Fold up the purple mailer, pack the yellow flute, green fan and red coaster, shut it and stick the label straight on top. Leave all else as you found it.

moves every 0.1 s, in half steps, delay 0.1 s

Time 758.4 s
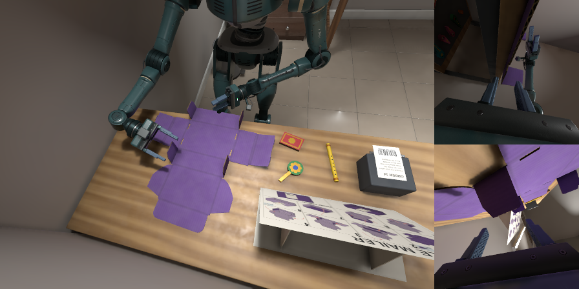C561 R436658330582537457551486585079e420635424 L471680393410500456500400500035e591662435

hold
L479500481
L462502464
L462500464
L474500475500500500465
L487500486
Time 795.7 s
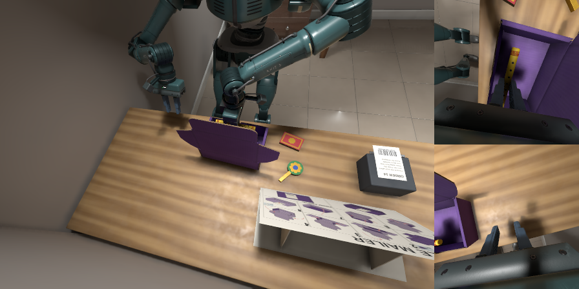C561 R437651368490594468405500530032e399630441 L496655349500600500468500405012e565575365

L499558504
L499572504
L499568502
L499568502e487536498
L499566502e486530500
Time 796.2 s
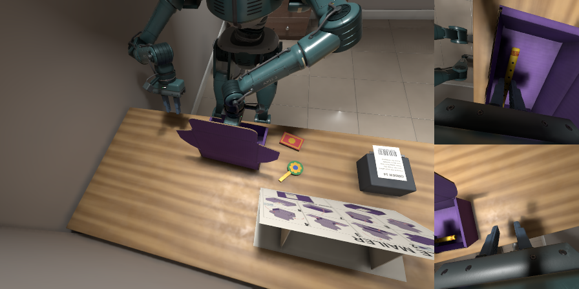C561 R437651368490594468405500530032e399630441 L496668349501600500468500405012e562583364

L500548500
L500526500500500500512
L500510500
hold
hold
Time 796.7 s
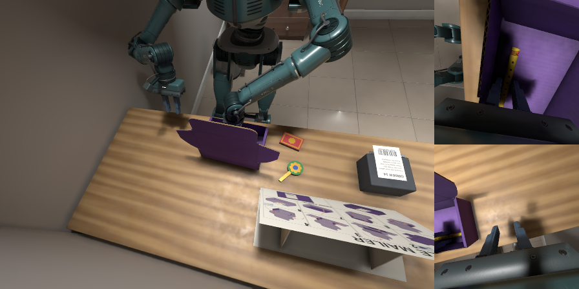C561 R437651368490594468405500530032e399630441 L496679350500600500468500405024e560589364

hold
hold
L501454498
L507410493500502500500
L525400481496520502500
L547420467493540500540e554450506
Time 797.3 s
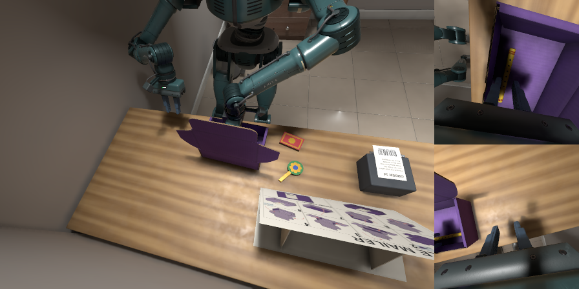C561 R437651368490594468405500530032e399630441 L497667349500600499466499406024e563584364

R500500500 L563448451488556499540e560464508
L573474443487566498540e571482510
L581492439488570496540e568496511
L584500439487570494540
L582504438486570493532
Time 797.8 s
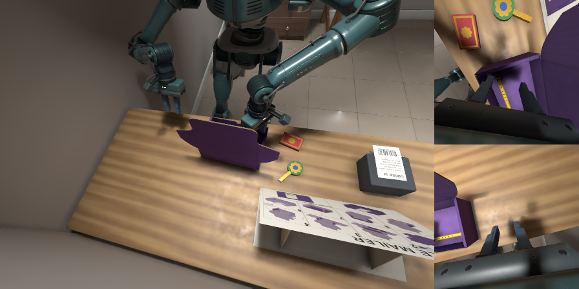C561 R437651369490594468405500530032e399630441 L516657335498599489421492439060e580576366

L581504439484570491500
L583502440485570490500
L581502439486568488500e550502520
L576502443488556489500e539500517
L567500449490540490500
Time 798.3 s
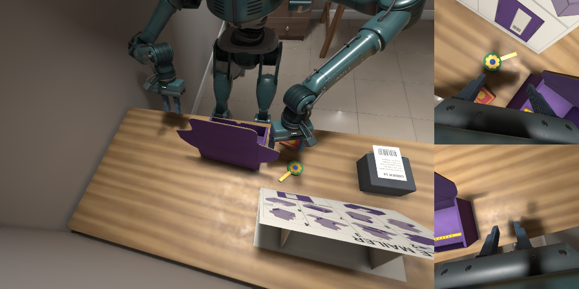C561 R437651369490594468405500530032e399630441 L538658319497597478400496499087e596578371

L548500465493524495500
L527502482497510498500
L510502492
hold
L500500500500500500500
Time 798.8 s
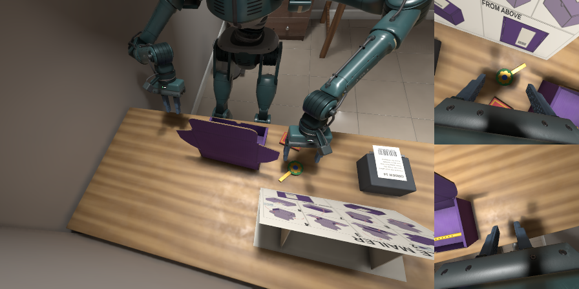C561 R437651369490594468405500530032e399630441 L548658312496597474401500514087e601579374

hold
L500506500
L501536498500502500500
L503570495
L505588496500502500500
L501586498500502500500e477538487
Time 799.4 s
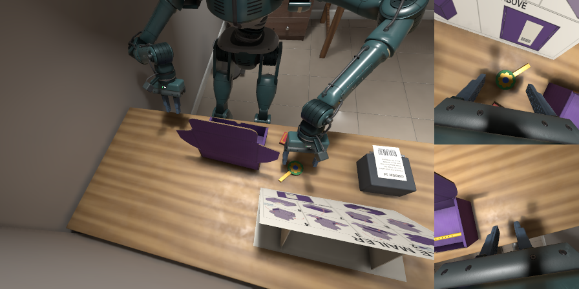C561 R437651369490594468405500530032e399630441 L548668312496597474401500515087e600583373

L500560500e482524490
L500530500e491510496
L502510501
hold
L500500500
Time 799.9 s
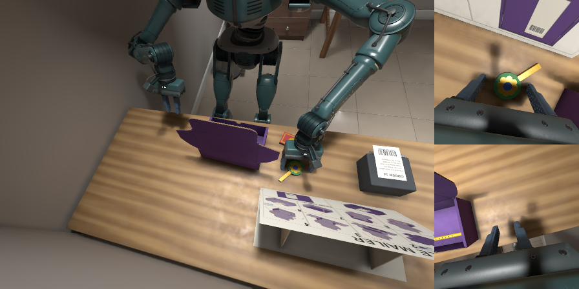C561 R437651369490594468405500530032e399630441 L548679312496597474401500516087e597589371

L500500500500500500464
hold
hold
hold
hold
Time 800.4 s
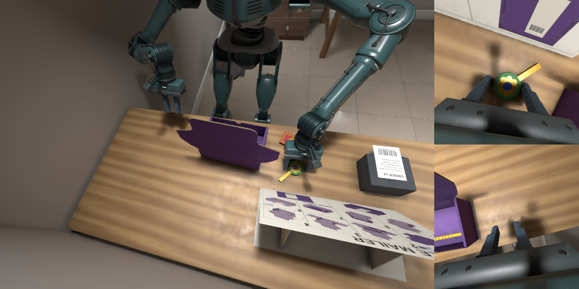C561 R437651369490594468405500530032e399630441 L548680312496597474401500516062e597589371

hold
hold
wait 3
L504452508500502500500
L510406521500504500500
L515394545500506500500
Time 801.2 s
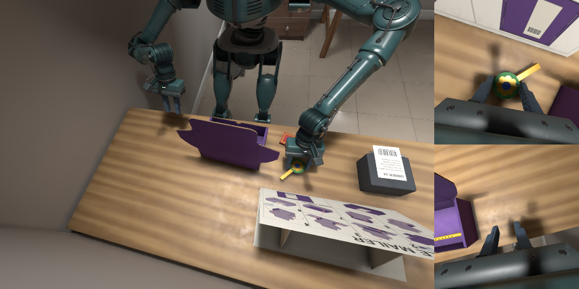C561 R437651368490594468405500530032e399630441 L549673313496596474401500517055e599587371

L513414565500508500500e558456540
L473440567500508500500e522462520
L427462557503510499500
L395480539501510498500
L384492527500510500500
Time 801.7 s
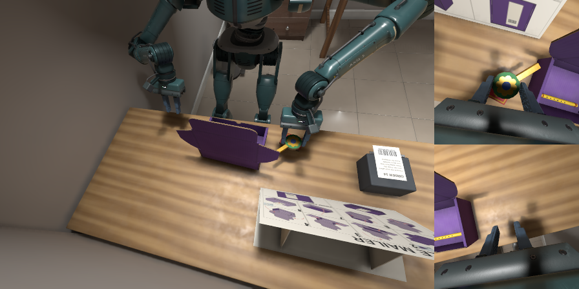C561 R437651369490594468405500530032e399630441 L541655328494597475403500524055e607576377

L382498523502510501500e411490460
L383498521502508501500
L383496521500506500500
L393498521
L433498512499502502500
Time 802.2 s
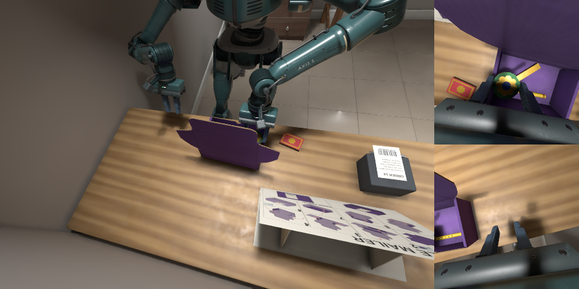C561 R437651369490594468405500530032e399630441 L509654334493597476405501531055e583575367

L478500504
hold
hold
L500528500e492510497
L498558499e485524494
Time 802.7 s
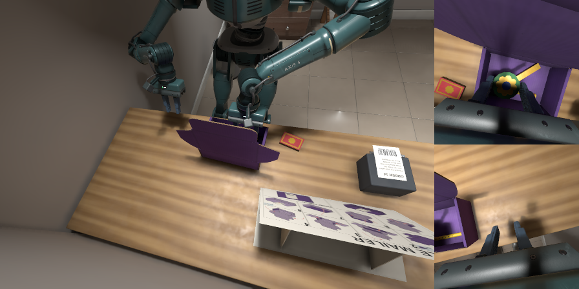C561 R437651369490594468405500530032e399630441 L503655335492596475405500532055e576576366

L499572497e483536493
L501570498e485538494
L502568501e488534496
L499564502
R500500500 L500548500
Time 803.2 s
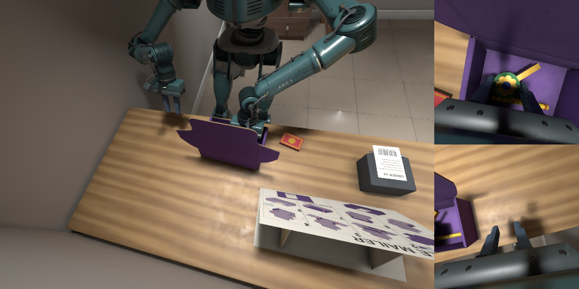C561 R437651369490594468405500530032e399630441 L503672334492597475405500532055e572584364

L500526500500500500512
L500510500
L500502500
hold
hold
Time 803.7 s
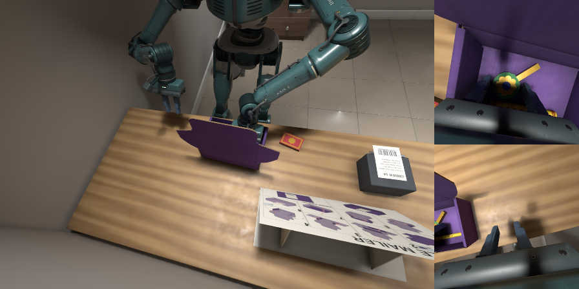C561 R437651369490594468405500530032e399630441 L503679334492597475405500532067e570588364

hold
L504448501
L514400500502494501500e533444506
L534398504507472505500e551442511
L555430509514446507517e559462514
L570462507519430508500e560480515
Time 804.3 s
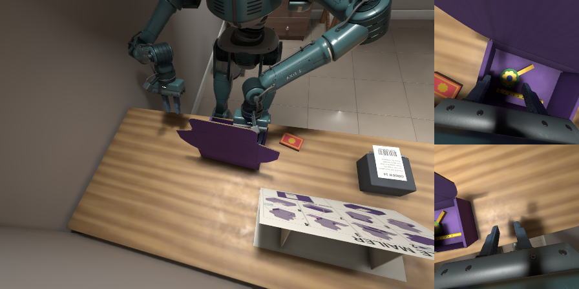C561 R437651369490594468405500530032e399630441 L507663335492597476403498523067e577579365

L579482508519424508500e565490518
L584494512520422506500e564498520
L585500510518420505500e565502523
L585504510518420503500e559502524
L585506510517424500500
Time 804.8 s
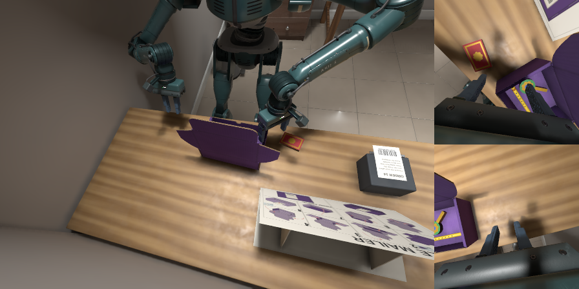C561 R437651369490594468405500530032e399630441 L530658338497600491415493447084e594577371

L582504511514436497500
L576504509509450497500
L556502507504470498500
L531502504503488499500
L512500501
